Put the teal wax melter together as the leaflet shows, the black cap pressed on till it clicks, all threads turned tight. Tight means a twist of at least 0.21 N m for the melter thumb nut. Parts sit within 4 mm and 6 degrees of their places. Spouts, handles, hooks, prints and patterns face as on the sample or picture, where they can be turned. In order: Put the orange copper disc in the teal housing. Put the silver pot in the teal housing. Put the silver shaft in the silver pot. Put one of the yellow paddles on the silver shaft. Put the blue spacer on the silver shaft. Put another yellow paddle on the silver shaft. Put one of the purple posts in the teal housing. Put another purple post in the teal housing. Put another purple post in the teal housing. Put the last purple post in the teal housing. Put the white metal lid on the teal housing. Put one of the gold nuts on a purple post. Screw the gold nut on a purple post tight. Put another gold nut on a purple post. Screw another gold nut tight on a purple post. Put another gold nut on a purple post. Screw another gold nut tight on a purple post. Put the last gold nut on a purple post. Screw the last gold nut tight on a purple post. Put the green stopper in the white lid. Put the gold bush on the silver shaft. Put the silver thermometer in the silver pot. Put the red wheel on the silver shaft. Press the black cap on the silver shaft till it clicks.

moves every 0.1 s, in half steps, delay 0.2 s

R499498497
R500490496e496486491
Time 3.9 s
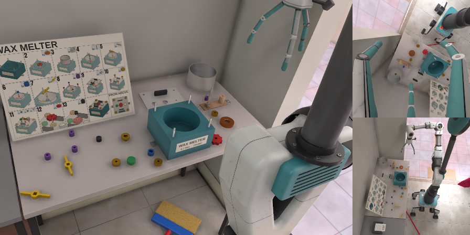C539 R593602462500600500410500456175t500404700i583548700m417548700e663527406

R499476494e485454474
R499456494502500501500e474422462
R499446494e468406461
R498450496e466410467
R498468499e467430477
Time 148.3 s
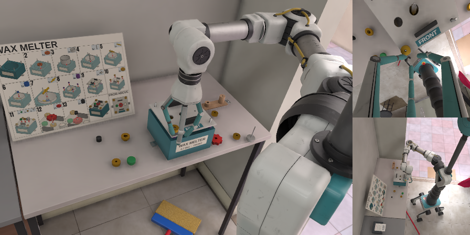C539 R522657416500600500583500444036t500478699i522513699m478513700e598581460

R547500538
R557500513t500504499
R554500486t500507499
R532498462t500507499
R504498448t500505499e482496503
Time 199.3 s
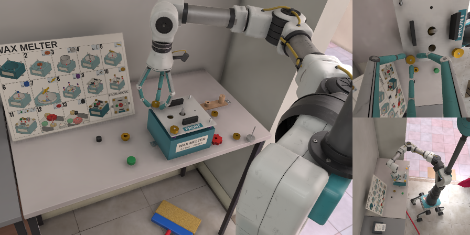C539 R503657453500600500482500402037t500475699i521512699m479513699e592582460

R583452539501466502500
R610468554500456500500
R625484560500452500500
R629492562500450500500e624502474
R631498561502450499500e624500467
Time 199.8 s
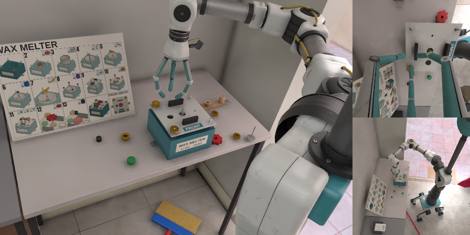C539 R517649460500600500502500400038t500474699i522513699m478513699e604580460

R631506561502450499500
R628520561500450497500
R621542558499448498500
R611564555500448500500
R597586546500450500500
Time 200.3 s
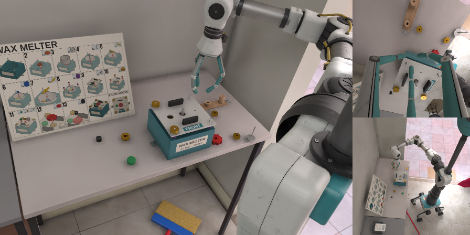C539 R544651474500600500537500407038t500474699i522513699m478513699e629581453

R580604536502450499500
R558608525502456499500
R536602516502466499500
R519576506502478499500
R507542500501488502500
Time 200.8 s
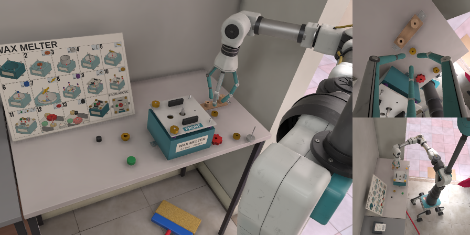C539 R562671483500600500567500425038t500474699i522513699m478513699e642584447

R500516497
hold
hold
hold
R499512498
R499524498
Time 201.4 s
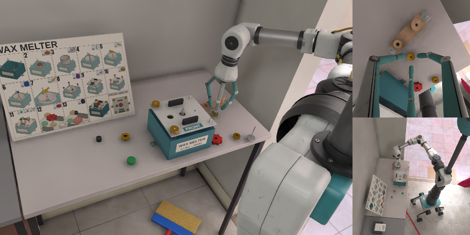C539 R563678483499600500572500431038t500474699i522513699m478513699e642585446

R499534498
R500530500
R500520500
hold
hold
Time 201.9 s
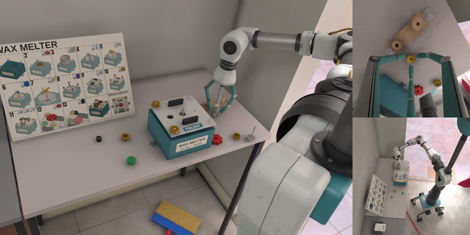C539 R563683484500600500572500431038t500474699i522513699m478513699e641586447

Rt500502500i499500500m501499500
Rt500504500i497498500m503498500
Rt500504500
Rt500504500i497498500m503498500
Rt500504500i497499500m503498500
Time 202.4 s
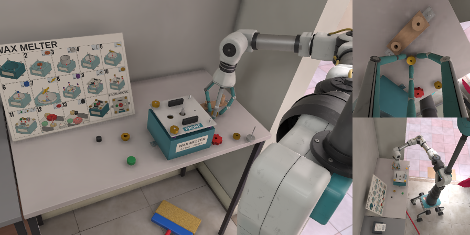C539 R563685484499600500572500430033t500477699i520512699m480512699e641587447

Rt500504500i497499500m503498500
Rt500504500i497498500m503498500
Rt500499500m499500500
Rt500501500i499499500m502499500
Rt500506498i494497498m507496498
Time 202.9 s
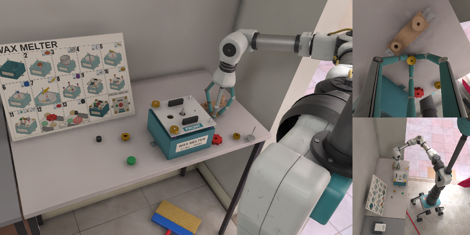C539 R563685484499600500572500430026t500482700i517510699m483510699e641587447

Rt500509497i491495497m510494497
Rt500507498i492495497m508495497
Ri491494497m509495497
hold
hold
R499498496t500507498i492495497
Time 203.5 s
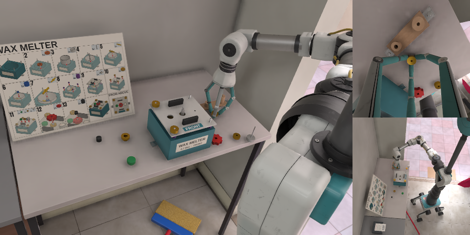C539 R563685484499600500572500430023t500483699i516510699m484509699e641587447

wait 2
R500466497
R500434497502498499500
R495404496502492499500
R489396491500484500500
R474406484500470500500t500508498i491494497m511494496
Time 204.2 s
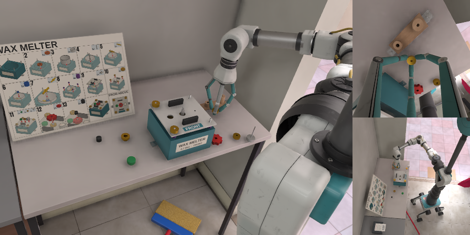C539 R563679484500600500572501431023t500483699i516509699m484509699e642586447

R462422478499460498500t500509497i490493496m512494495
R450440472499452498500t500510497i488492496m514493495e471490518
R445450471500450500500e465488520
R441456469500448500500m513492496
R441458469500448500500
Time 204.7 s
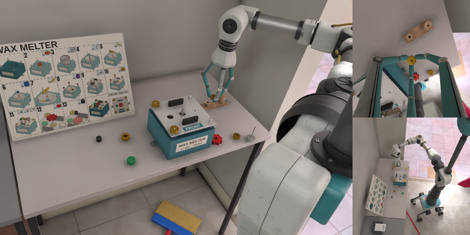C539 R556663480500600500587500450023t500483699i516509699m485510699e640584448

R439460467500448500500t500506498i491495497m508495497
R439458467500450500500
R439460467500450500500
R439462467500452500500i492495497m509495497
R442476471500458500500
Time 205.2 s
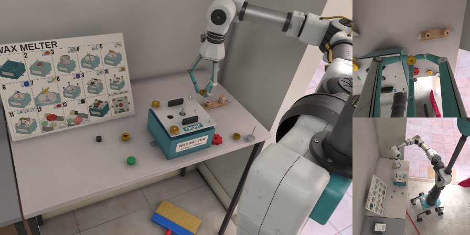C539 R544654475500600500599500485023t500483699i516509699m484510699e631582452

R448490473500468500500
R466500480500480500500
hold
hold
R499498496
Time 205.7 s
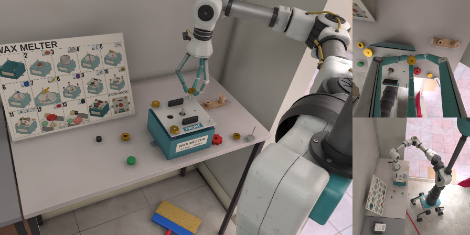C539 R533652470500600500599500510023t500483699i516509699m484510699e622581456

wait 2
R500500497
R499502496
R499506496
R499510496
R500512497
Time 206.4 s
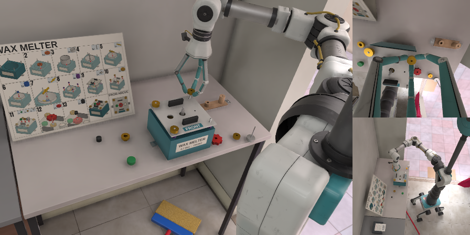C539 R533652469500600500599500511023t500483699i516509699m484510699e621581456

R500512497
R500510497
R500510497
R499508496
hold
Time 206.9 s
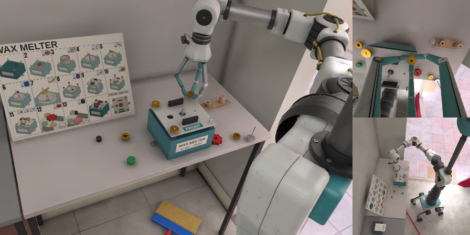C539 R533655469500600500599500511023t500483699i516509699m484510699e621582456

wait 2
R500498497t500504499i493496498m507496498
Rt500501499i498499499m502499499
Rt500499500i501500500m499500500
Rt500499500i501501500m499501500
Rt500498500i501501500m498501500
Rt500498500i502501500m498501500
Rt500496500i503502500m497502500
Rt500496500
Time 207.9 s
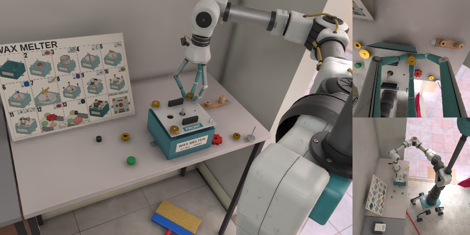C539 R533656469500600500599500511028t500481699i518511699m482511699e621582456

Rt500496500i502501500m498501500
hold
Rt500498501
R504498499i501500501m499500501
R508498501
R516500505m499500500
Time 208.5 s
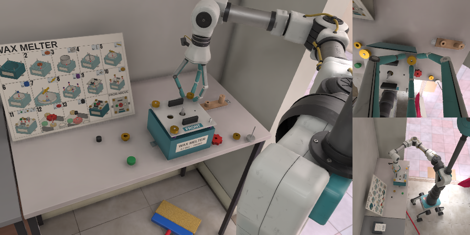C539 R533656469500600500599500511037t500475699i521513699m479513699e621582456

R523500511
R530500521
R534498530
R540498521t500504499
R545498504t500507498
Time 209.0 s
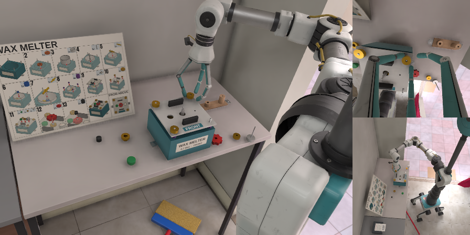C539 R537657472500600500599500511041t500470701i522513700m478513699e624582455

R538498477t500508498
R524498455t500508498
R503498439
R481496440
R463496463t500496502
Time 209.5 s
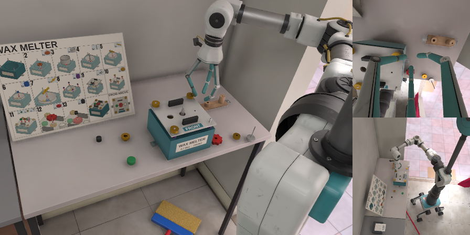C539 R544657472500600500600500510034t500481698i522513700m478513699e631583453

R455498488t500493502e468494513
R460498516t500491503
R474498539t500490502
R496498552t500492502
R519500553
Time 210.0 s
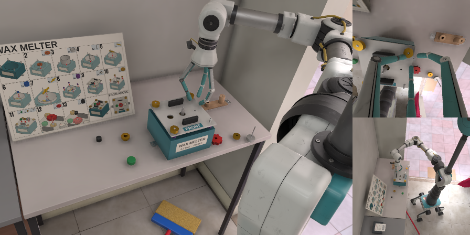C539 R538657466500600499599500511037t500476700i522513700m478513699e626582454

R538500532
R545498507t500506499
R538498477t500507498
R524498455t500509498
R501496440t500508498
